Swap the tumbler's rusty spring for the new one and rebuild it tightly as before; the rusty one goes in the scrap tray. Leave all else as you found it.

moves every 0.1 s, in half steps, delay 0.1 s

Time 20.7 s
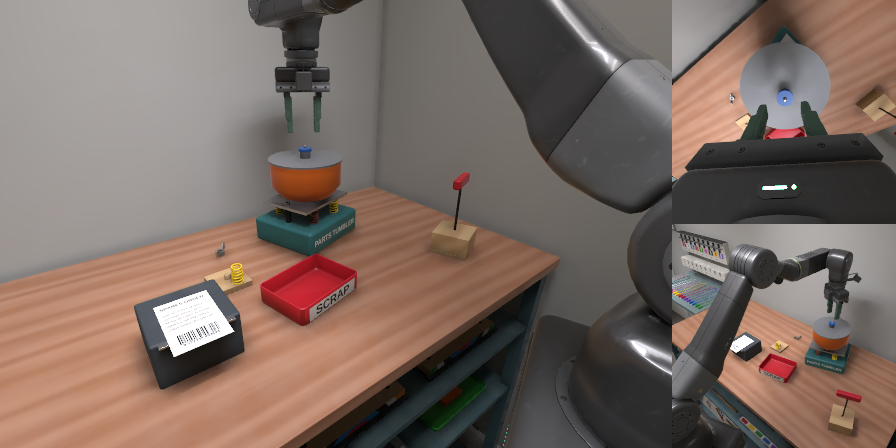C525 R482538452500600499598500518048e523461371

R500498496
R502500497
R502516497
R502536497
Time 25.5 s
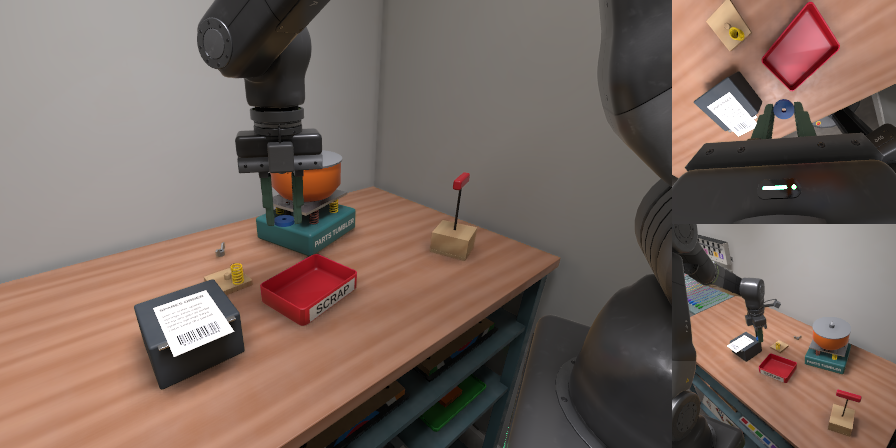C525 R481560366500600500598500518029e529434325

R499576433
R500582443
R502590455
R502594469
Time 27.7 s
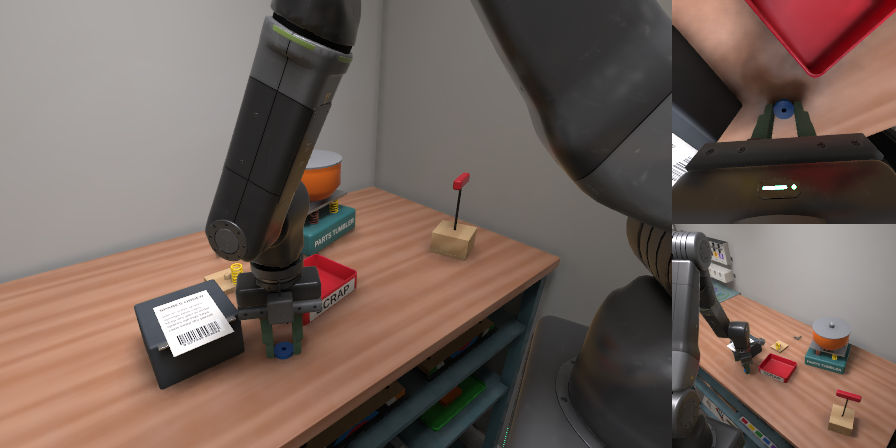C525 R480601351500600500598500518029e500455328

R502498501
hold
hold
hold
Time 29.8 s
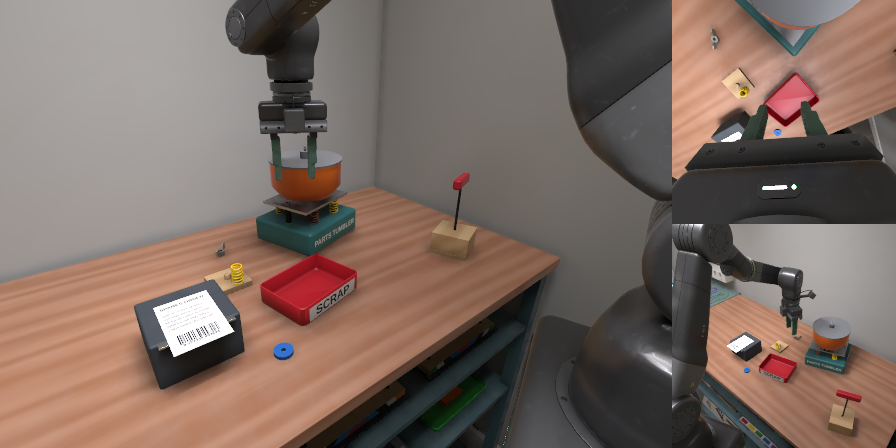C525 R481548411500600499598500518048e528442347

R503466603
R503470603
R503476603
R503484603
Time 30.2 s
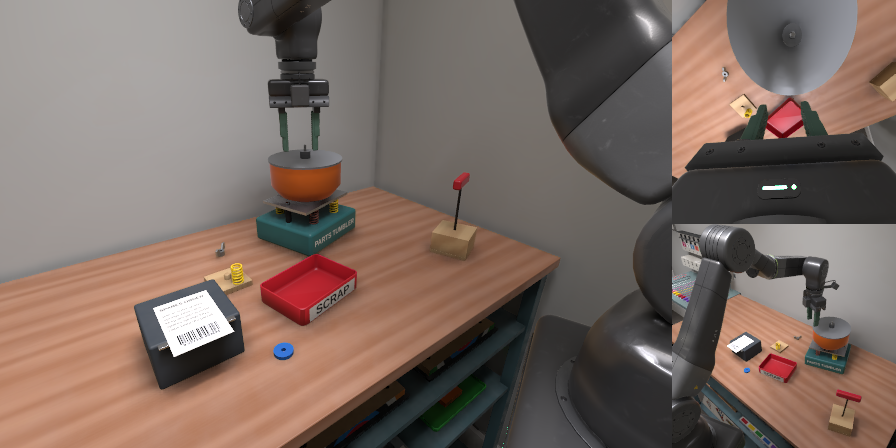C525 R482542432500600499598500518048e526448356

R502492593
R501498574
R502500540
R501498510
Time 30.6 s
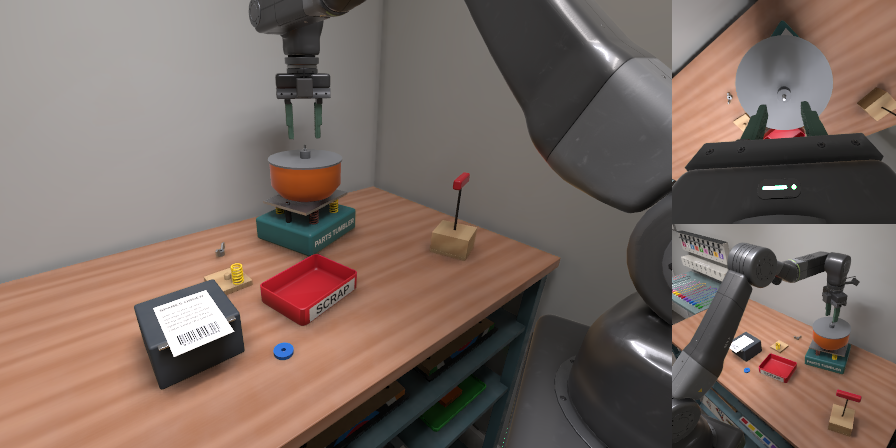C525 R482541452500600499598500518048e523462371

hold
hold
hold
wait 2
R499498495
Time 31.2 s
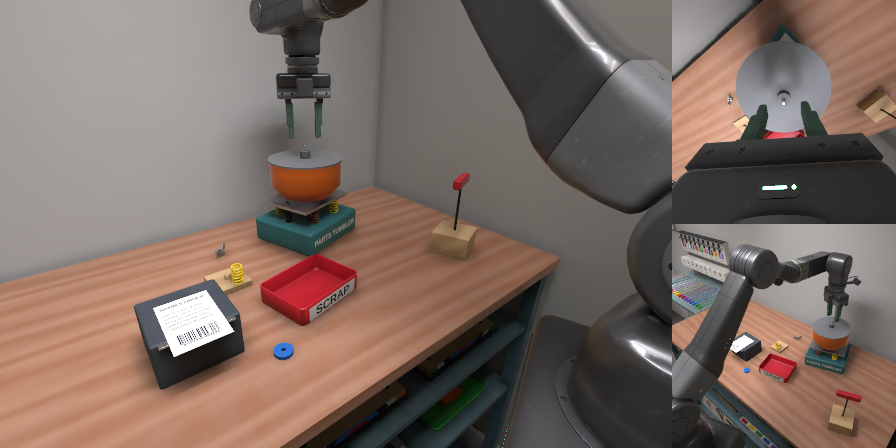C525 R482541451500600499598500518048e523462371

hold
hold
hold
R501520498
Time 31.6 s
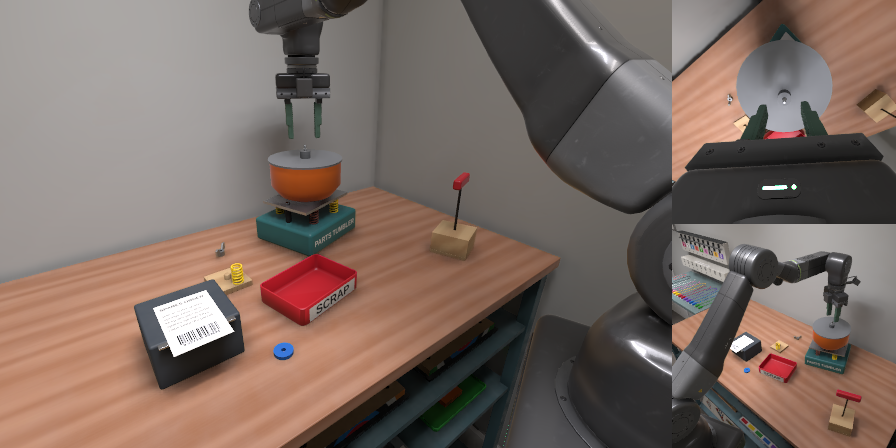C525 R482541451500600500598500518048e523461371

R501542498
R503550499
R503542499
R501526498
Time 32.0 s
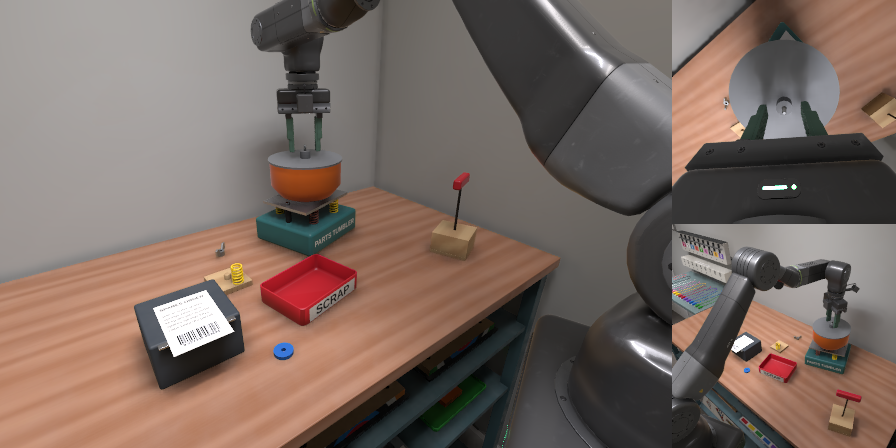C525 R482551452500600499598500518048e522464372

hold
hold
R502496497502500501460
R501498498502500501460
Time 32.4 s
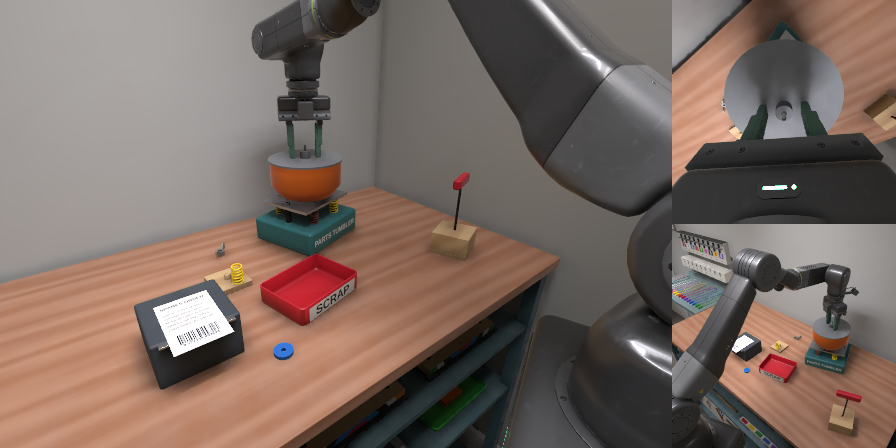C525 R482552451500600500598500518048e522464373

R501498498500500500460
hold
hold
R500496496500500500467
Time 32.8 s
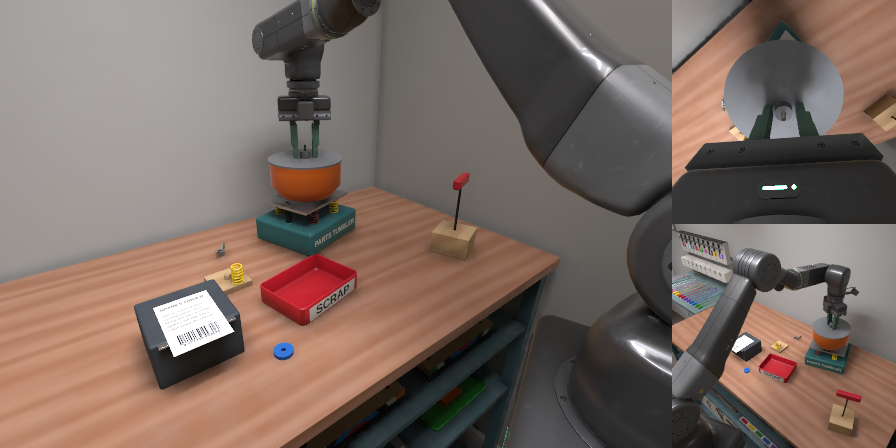C525 R482552452500600500598500518024e522464373

hold
hold
R501498498
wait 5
R499470497
R499442497
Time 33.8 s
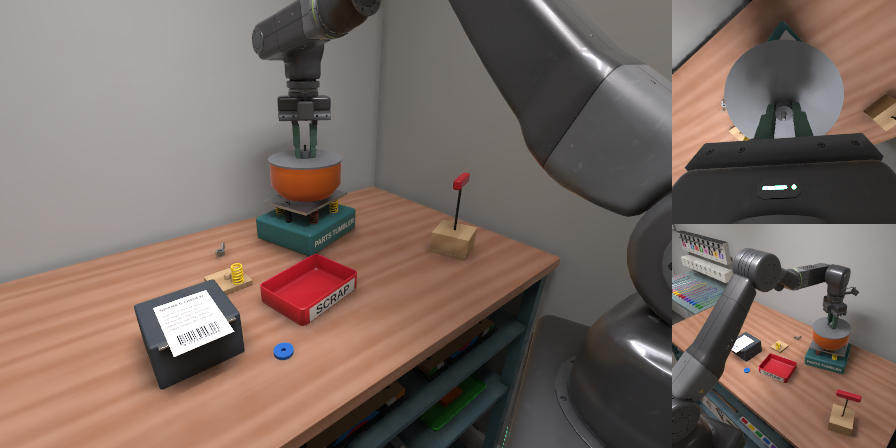C525 R482552452500600500598500518023e522464373

R498428492
R490432485
R462448467
R437470445
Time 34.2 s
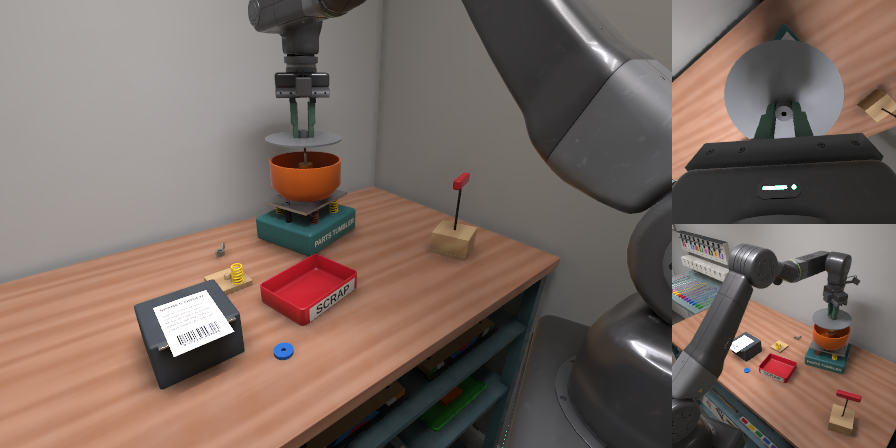C525 R480537450500600500598500518023e522460368

R423488433
R421498429
R421508429
R422514430
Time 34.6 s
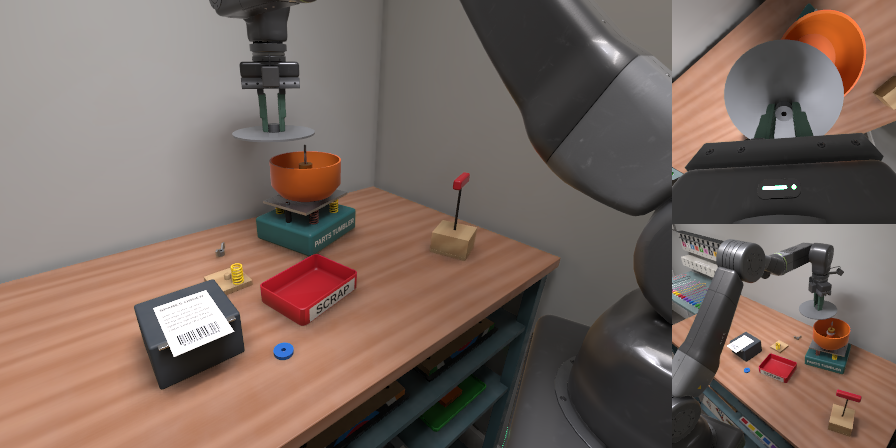C525 R463535435500600500598500518023e514459360

R422518430
R424522431
R425528434
R425534434
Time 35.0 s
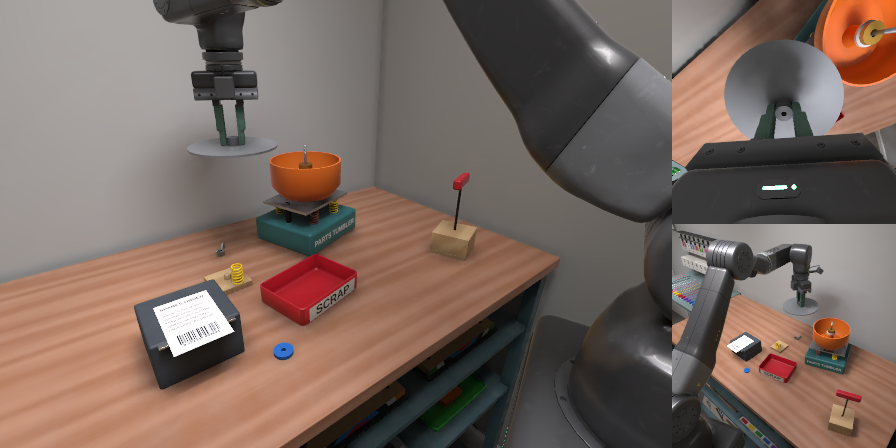C525 R445540421500600500598500518023e506462353

R426538437
R429544439
R433550441
R436556443
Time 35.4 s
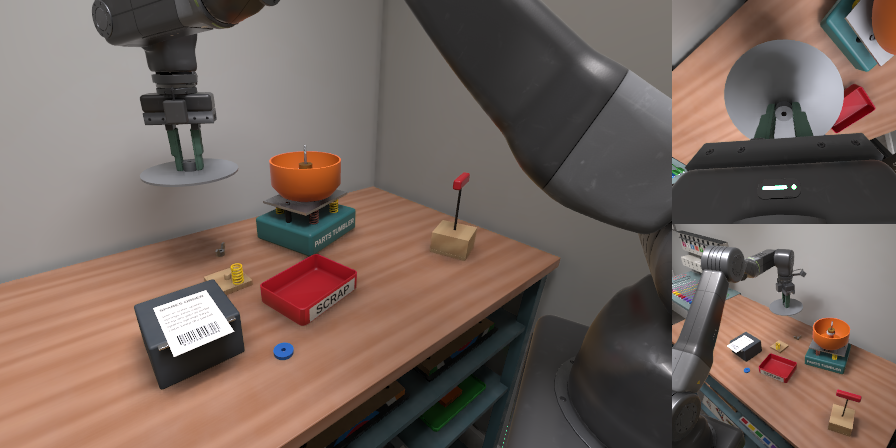C525 R431549408500600500598500518023e498467349

R438562446
R442568448
R448574454
R454580460
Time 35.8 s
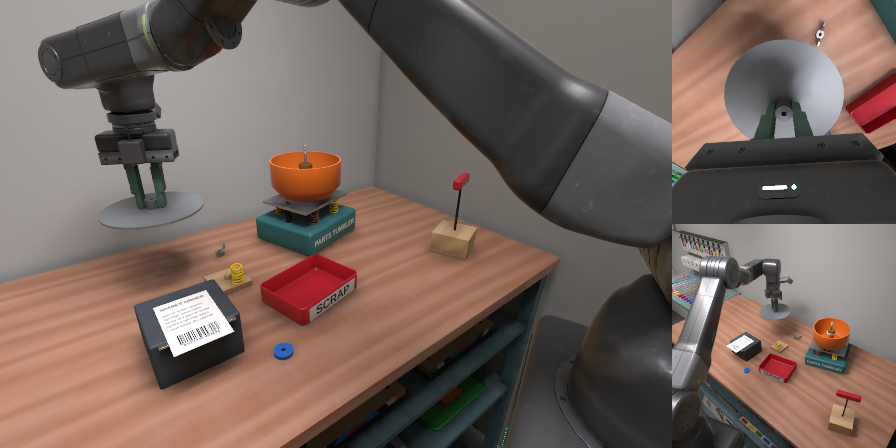C525 R416563396500600500598500518023e488477345

R463588465
R470592471
R480594482
R490592490
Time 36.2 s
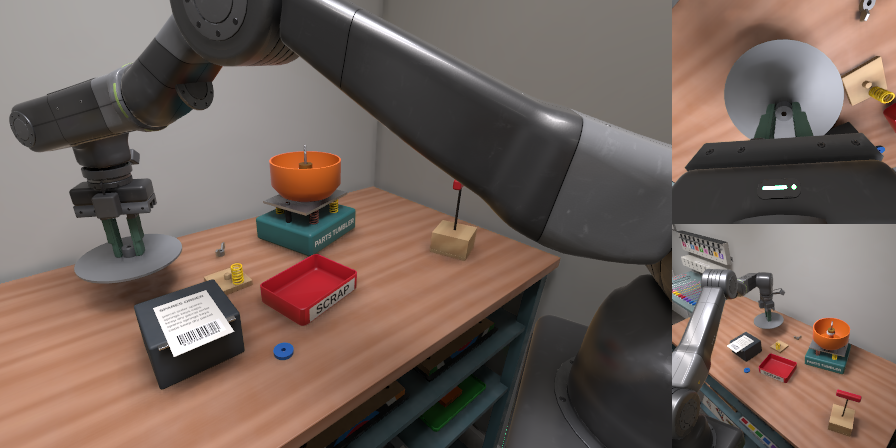C525 R407583388500600500598500518023e480491342

R497572494
R499544497
R502518501
hold
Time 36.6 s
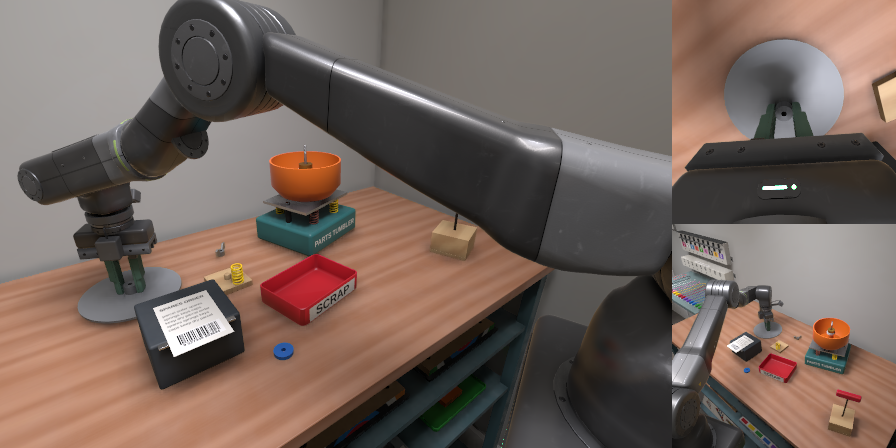C525 R405600387500600500598500518023e476502342

hold
hold
R503500499500500500525
hold
hold
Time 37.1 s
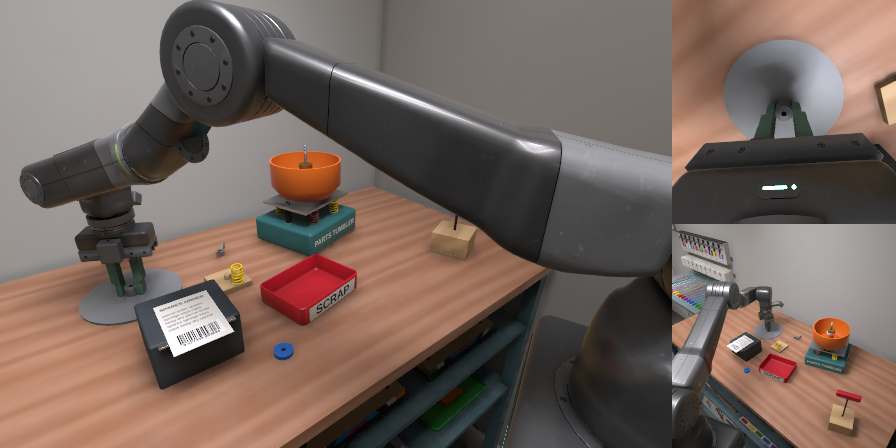C525 R405600387500600500598500518023e476502342

hold
hold
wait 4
R503498499
R504498500
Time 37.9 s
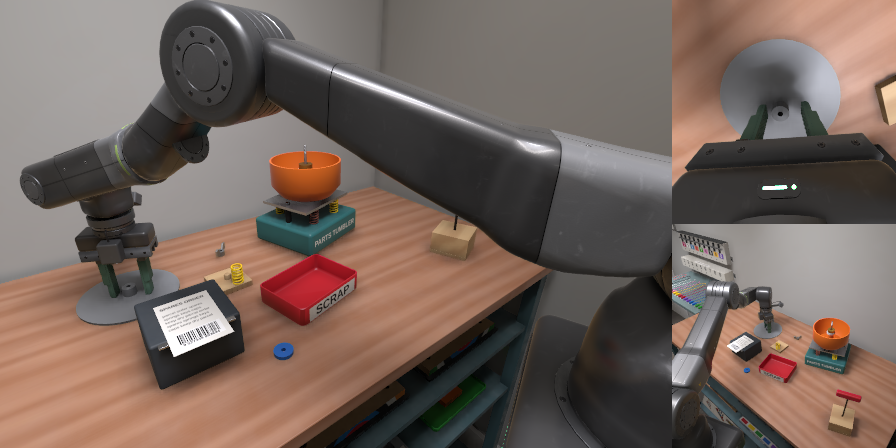C525 R405600387500600500598500518048e476502342

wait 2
R502498501
hold
R503492499
R503466499
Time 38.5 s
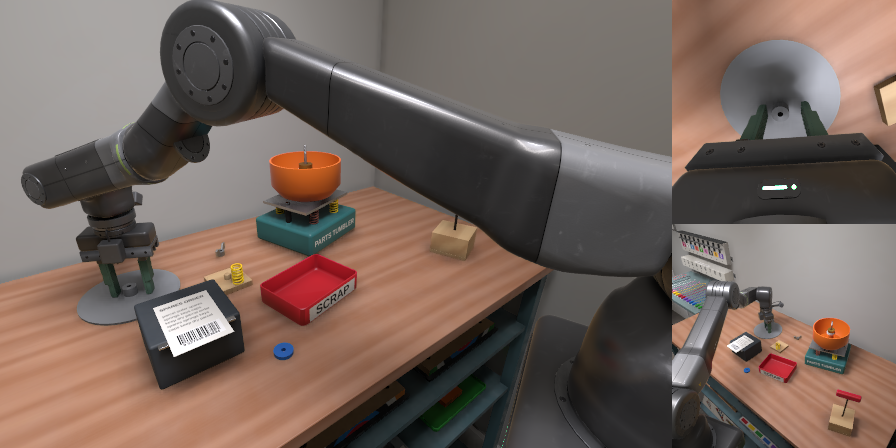C525 R406600387500600500598500518048e477502342

R505436503502506501500
R522418517502530501500
R542414531500554500500
R556416543500562500500
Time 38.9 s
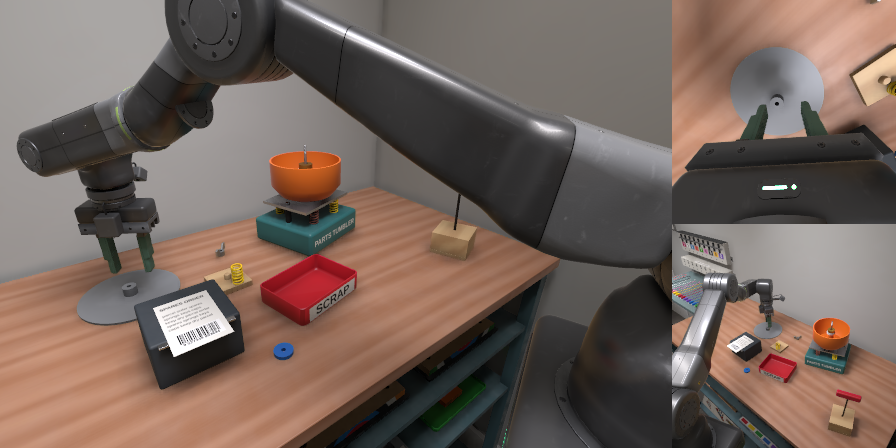C525 R410584391500600500600500497048e482489343

R562424549500564500500
R564430553500564500500
R568434555500564500500
R569438556500564500500
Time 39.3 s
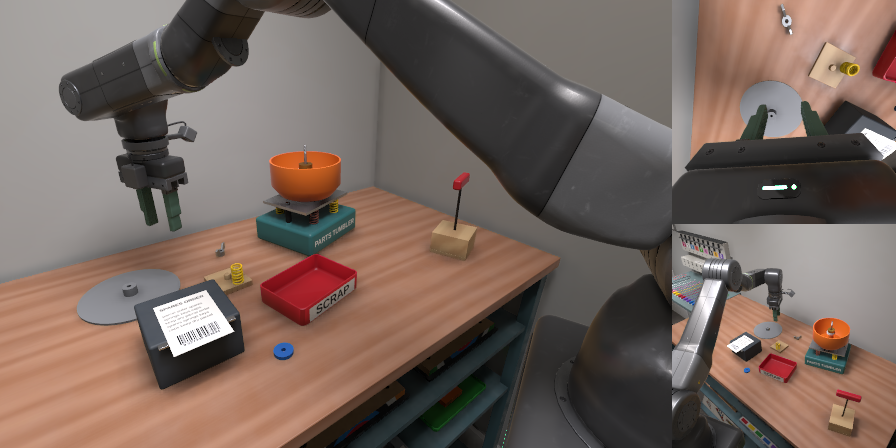C525 R424568403500600501586501449048e492475348

R571440557500564500500
R572444560500564500500
R574448561500564500500
R575450562498564499500
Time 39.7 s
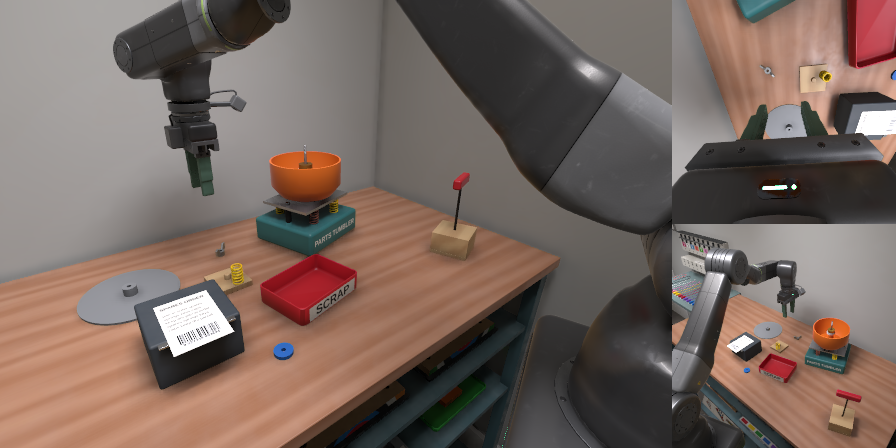C525 R440556416500600500551501414048e502466354

R576452560500564500500
R578456561500564500500
R577460563500564500500
R578464565500564500500
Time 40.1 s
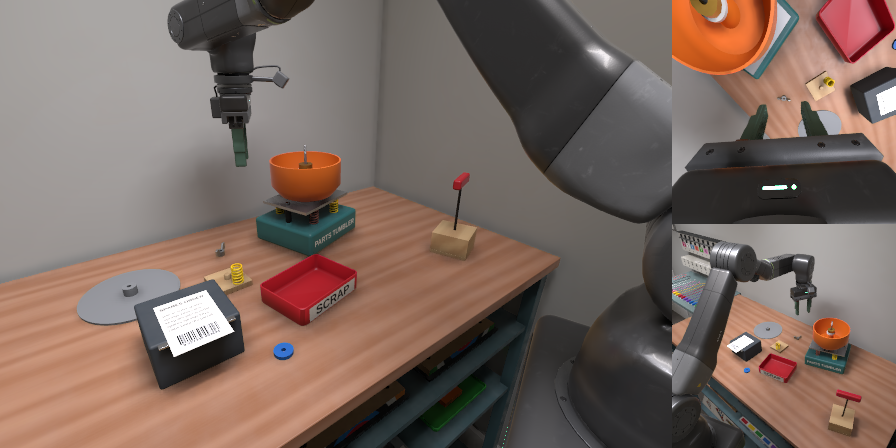C525 R457546430499600500504500400048e512461360

R581468564501564498500
R581476564501564498500
R579484563500564500500
R573492558500556500500
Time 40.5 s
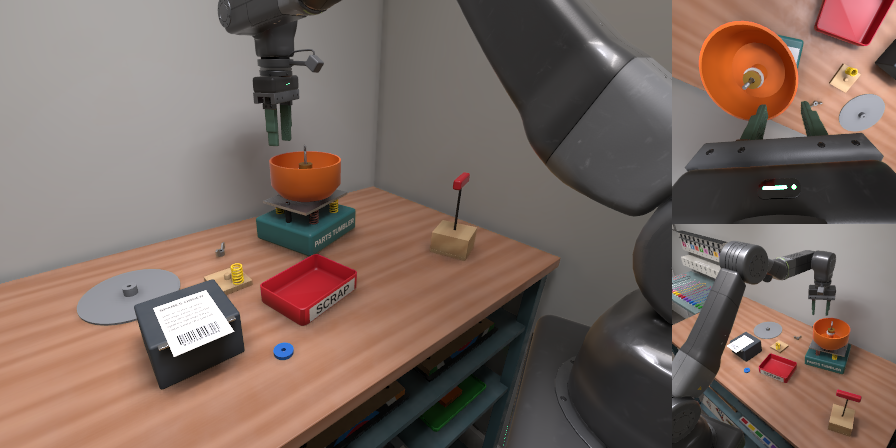C525 R474541445500600500456500410048e520460367

R559498545500544500500
R532500525501526498500
R510498506
hold
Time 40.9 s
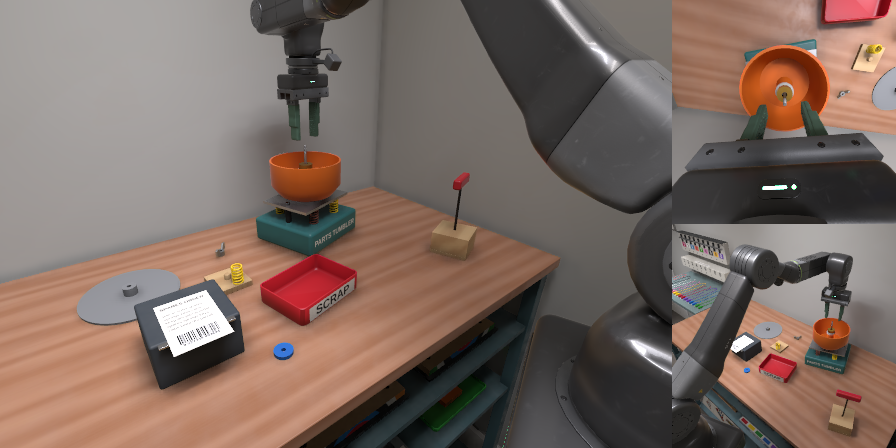C525 R482541452500600500437500422048e523462371

hold
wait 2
R500498496
R499498495
hold
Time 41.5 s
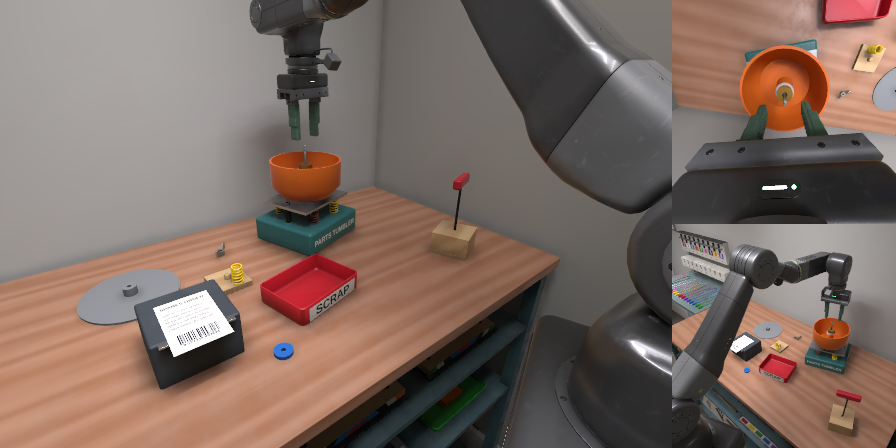C525 R482541452500600500438500422048e523462371

hold
hold
R501518498
R501538498
R501556498
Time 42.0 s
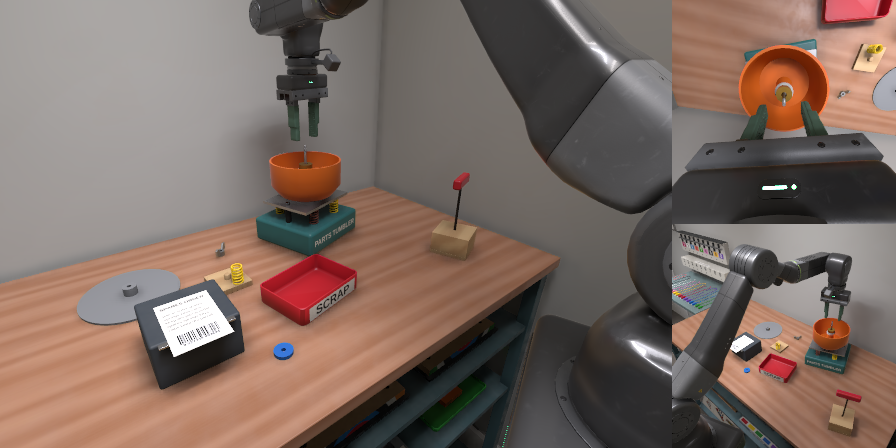C525 R482544452501600500438500422048e522463371

R501564498
R499560497
R499544497
R502522497
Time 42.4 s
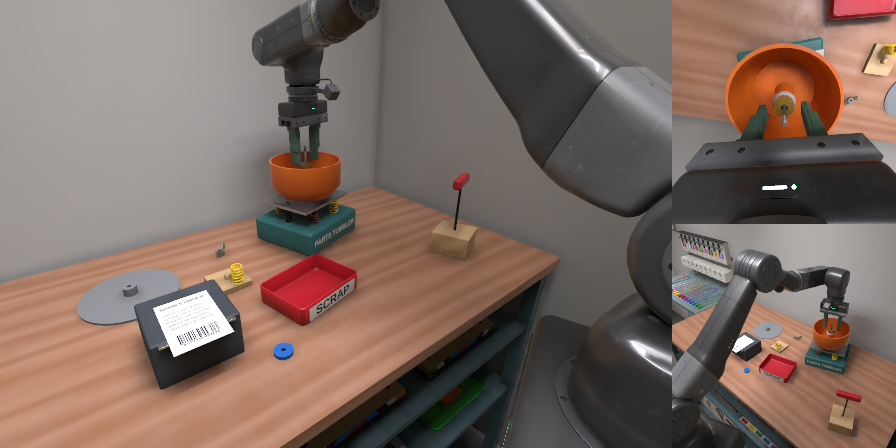C525 R482557452501600500438500422048e521467374

hold
hold
R499498497502500501460
R499498497502500501460
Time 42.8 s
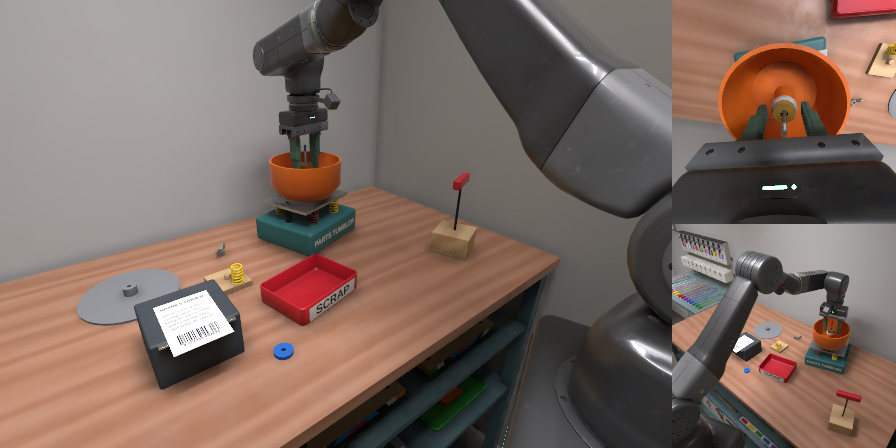C525 R482559452500600500438500422048e521467374

R499498497500500500460
R501498498500500500463
hold
hold
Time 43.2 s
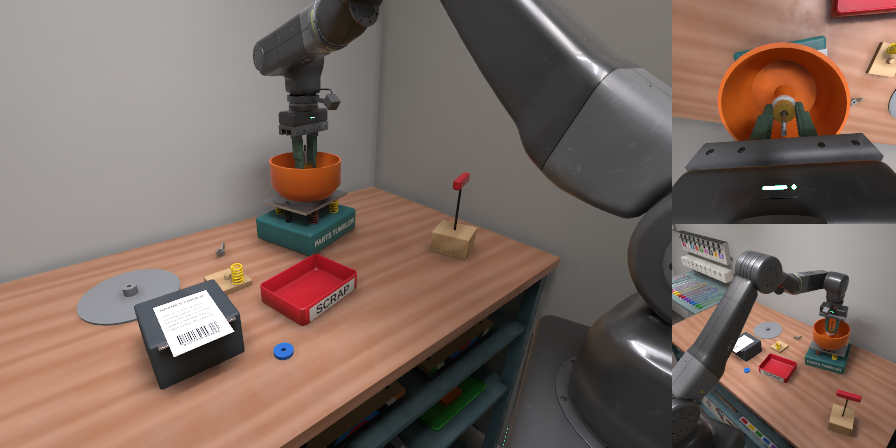C525 R482559452500600501438501422031e521467374

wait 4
R501498498500454500500
R501498498500408500500
R501498498500394500500
R501498498500392500500
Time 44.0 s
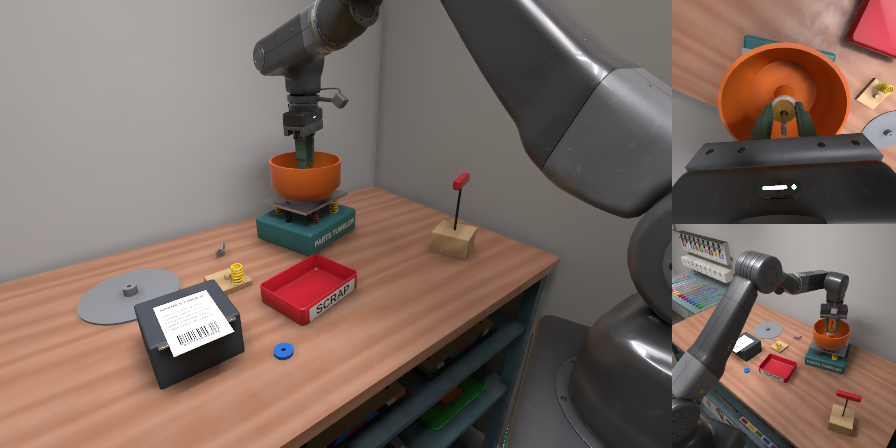C525 R482559452500600501477501403031e521467374

R501498498500392500500
R501498498500392500500
R501498498501392498500
R501498498501392498500
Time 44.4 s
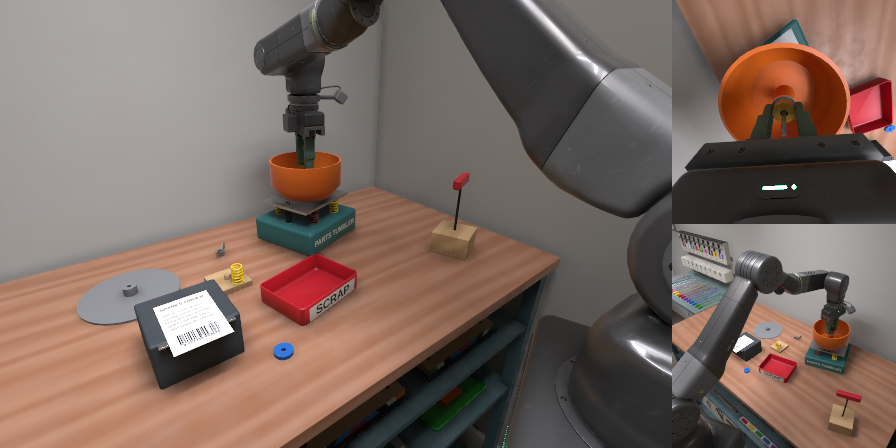C525 R482559452499600500557501418031e521466374

R501498498501392498500
R502498497501392498500
R502498497501390498500
R502498497501390498500
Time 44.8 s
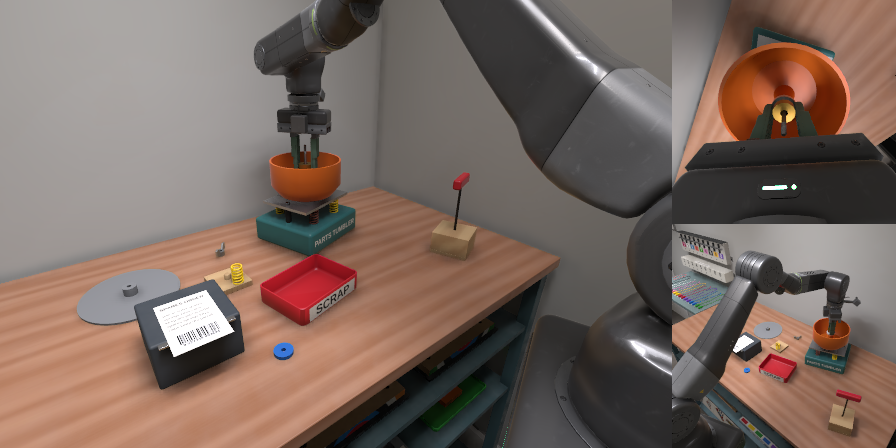C525 R482559452499600500599501486031e521467374

R501498498503392499500
R501498498503392499500
R501498498503392499500
R501498498503392499500
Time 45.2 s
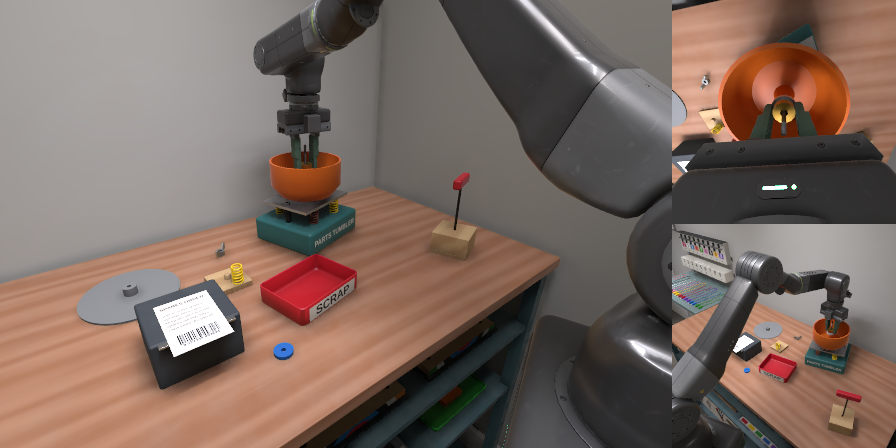C525 R482559452500600499577501564031e521467374

R501498498503392499500
R501498498502392501500
R501498498502392501500
R501498498502392501500
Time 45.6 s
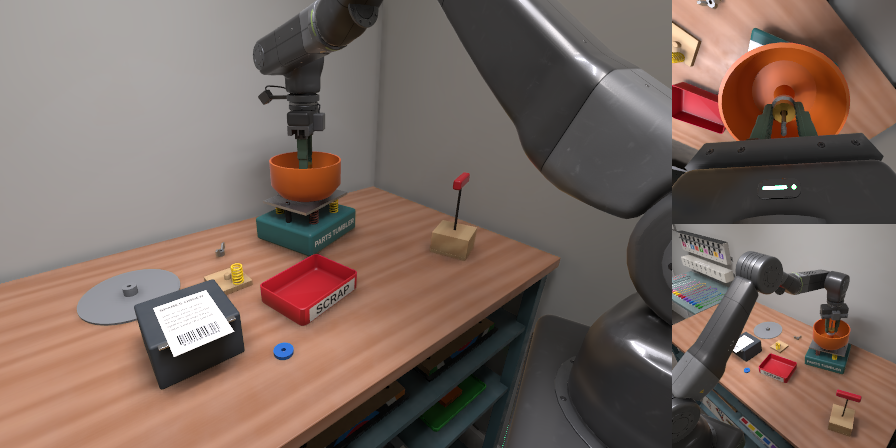C525 R482559452500600499495501600031e521467374

R501498498502392501500
R501498498502392501500
R501498498502392501500
R501498498502392501500
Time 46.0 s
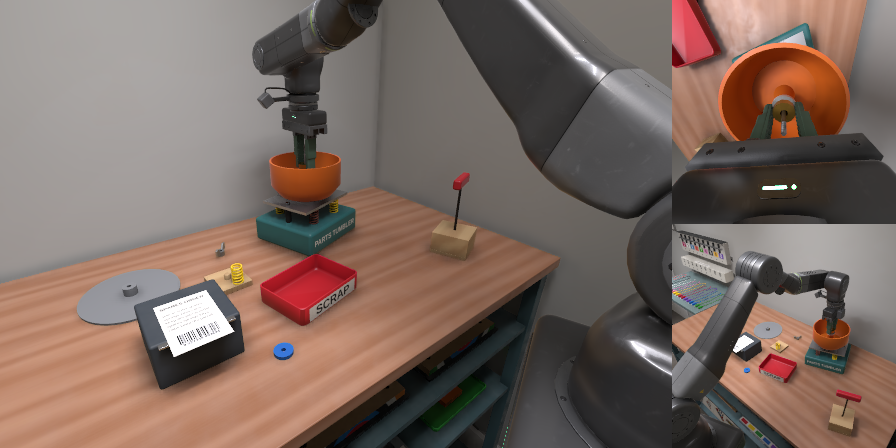C525 R482559452501600500430501571031e521467374

R501498498502390501500
R501498498501390503500
R501498498501392503500
R501498498499400502500
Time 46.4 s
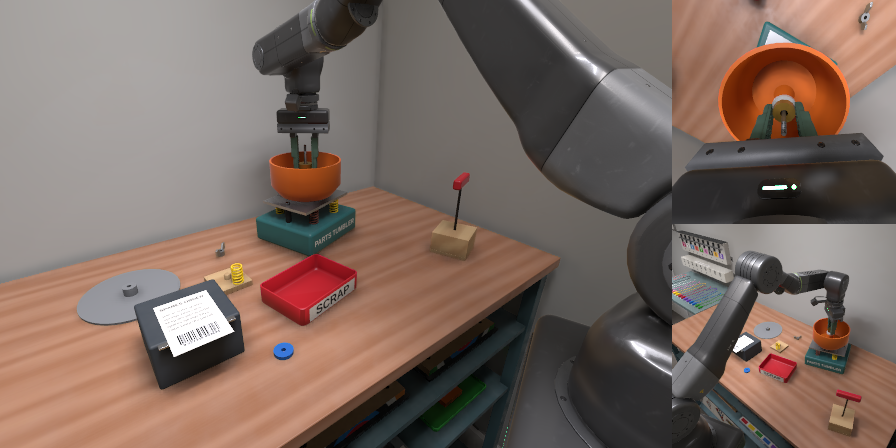C525 R482559452501600500400501496031e521467374

R501498498499438502500
hold
R501498498499496502500
hold
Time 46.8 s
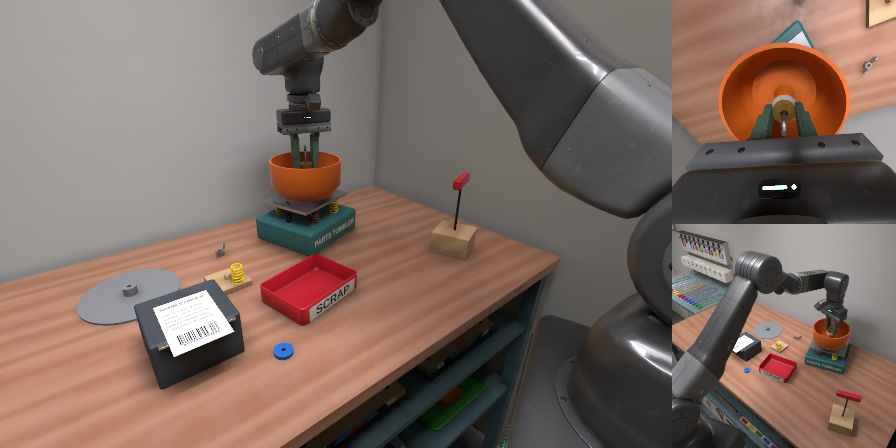C525 R482559452500600500409501459031e521467374

hold
R501498498499502502510
R501498498499502502508
hold
hold
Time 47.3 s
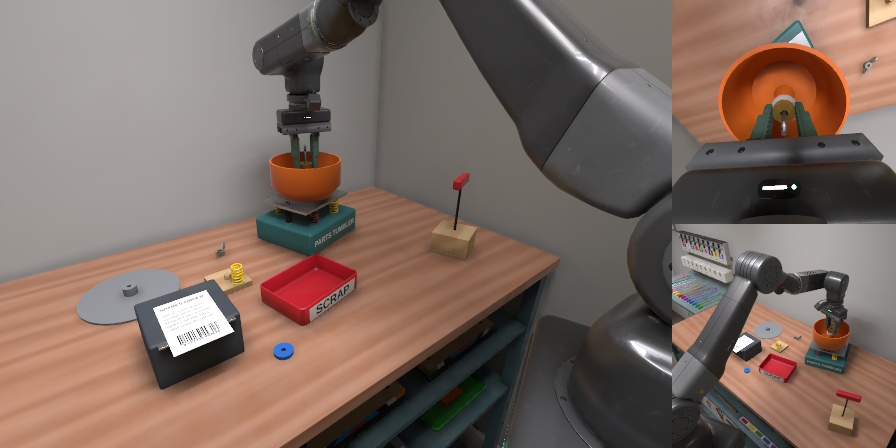C525 R482559452500600500409500459039e521467374

R500498496500506500500
R500498496500544500500
R499498497502586501500
R501498498502604501500
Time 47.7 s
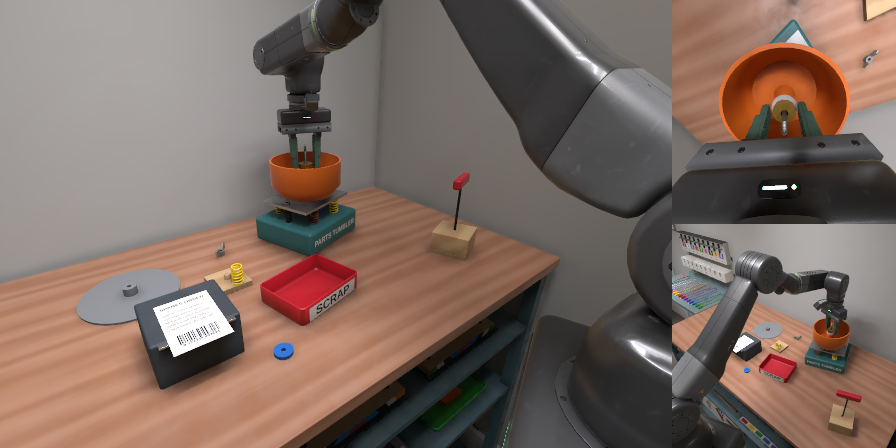C525 R482559452500600500402500482039e521466374

R500498496500608500500
R500498496499608502500
R501498498499606502500
R501498498500606500500
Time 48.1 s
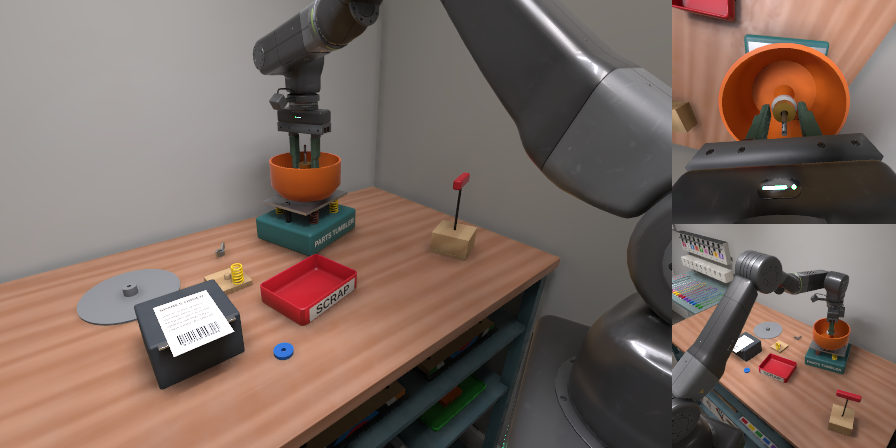C525 R482559452499600500420499560039e521466374

R501498498500608500500
R499498497500608500500
R502498497500608500500
R500498496500606500500
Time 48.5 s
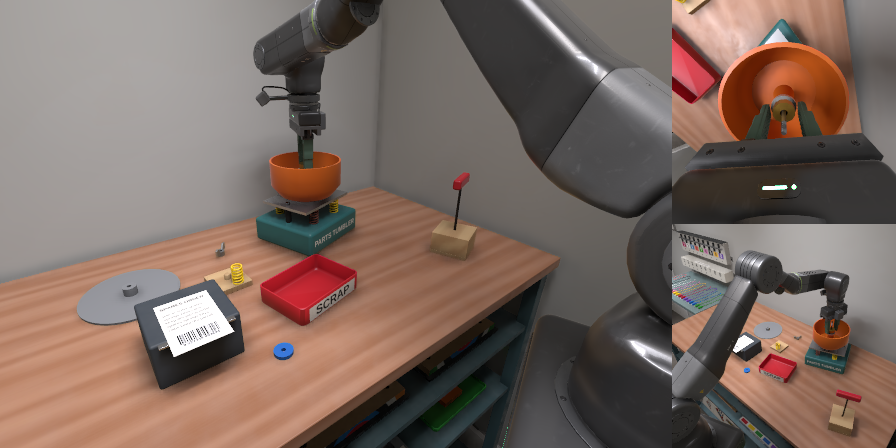C525 R482558452500600500479500598039e521466374

R499498497500606500500
R501498498500608500500
R501498498500608500500
R501498498500606500500
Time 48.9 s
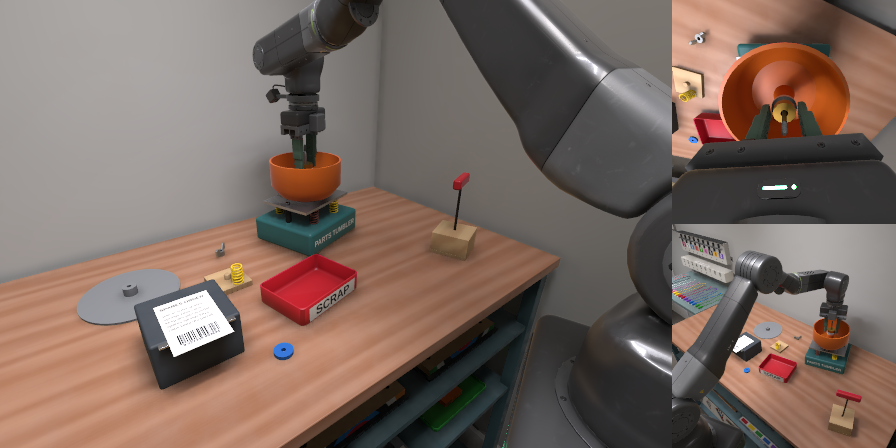C525 R482559452500600500557500582039e521467374

R502498497499606502500
R502498497501608503500
R501496498502608501500
R499498497500606500500
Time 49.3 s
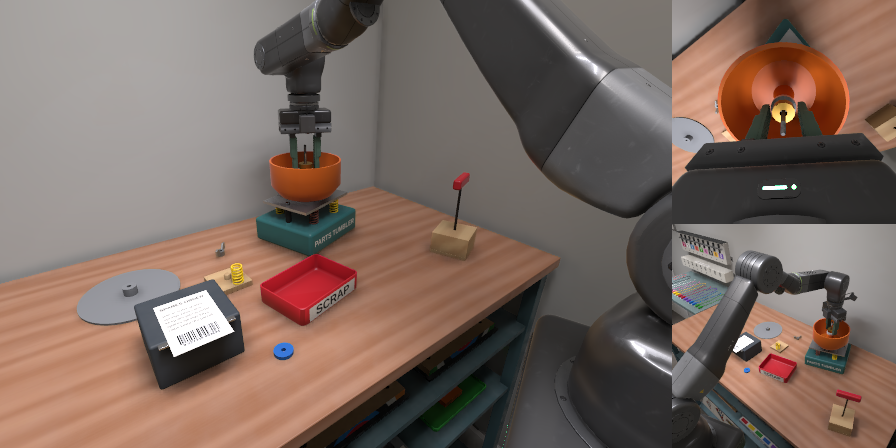C525 R482559452499600500600501503039e521466374

R499500497500606500500
R499498497500608500500
R502498497500608500500
R502498497499606502500
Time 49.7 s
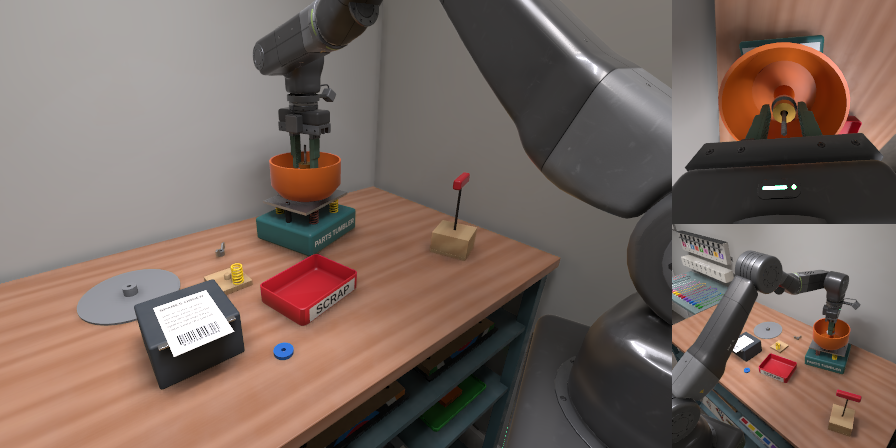C525 R482559452500600500570500429039e521467374

R501498498499606502500
R501496498500608500500
R499498497500608500500
R499498497502606501500
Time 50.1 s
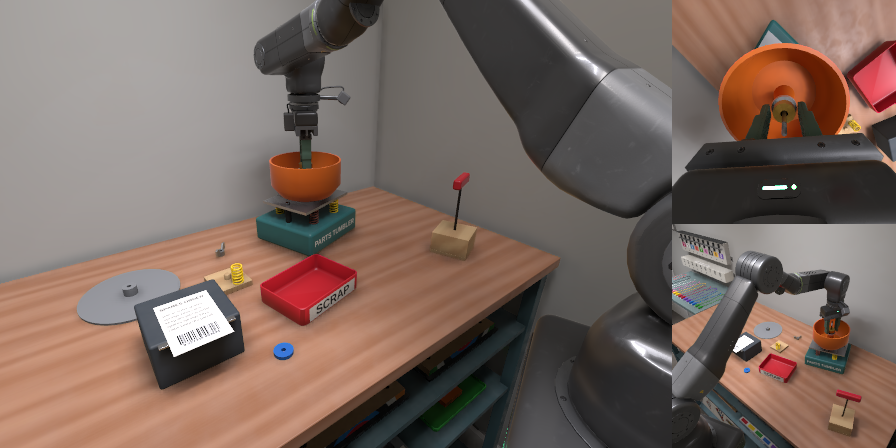C525 R482559452500600500496500400039e521467374

R501498498500600500500
R502498497500562500500
hold
hold
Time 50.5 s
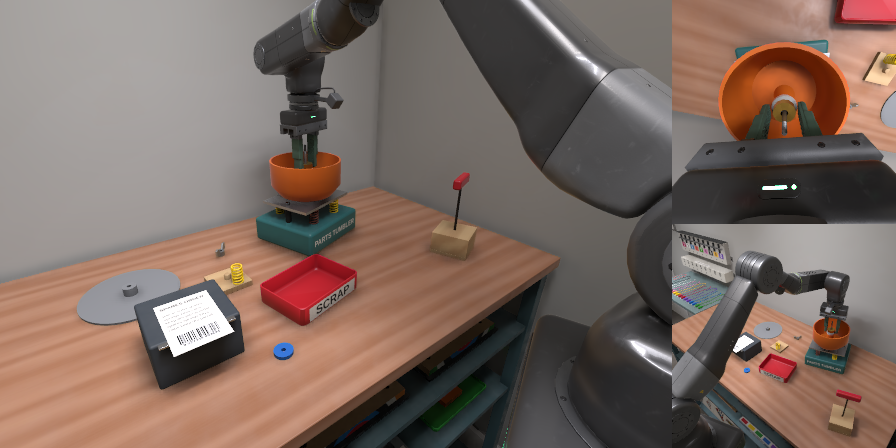C525 R482559452500600500443500418039e521467374

R499496497500500500461
hold
hold
hold
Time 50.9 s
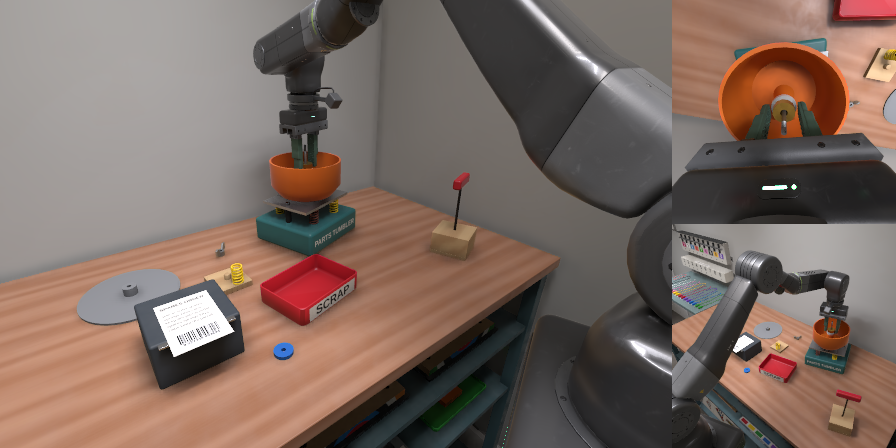C525 R482558452500600500442500419030e521467374

hold
hold
R501498498500492500500
R501498498500454500500
R502498497500414500500
